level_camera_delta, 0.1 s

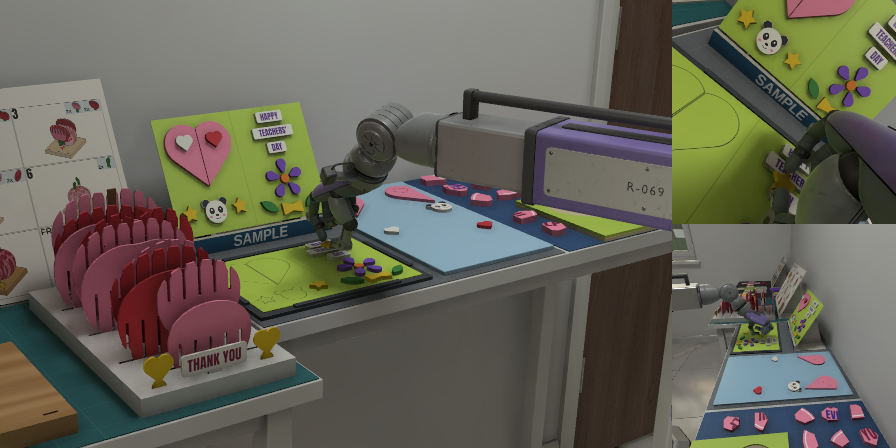R 5 580 1577, 0 100 1, -56 0 83, 2, tips 18 31 104, 18 65 105, 7 33 70, -8 29 64, -17 31 56. Base. Camera 601, 1 33 95, 100 -2 0

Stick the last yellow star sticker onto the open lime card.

R475500448500498500498t501509496i501492496m500500501r500500499l500500501 B500500500
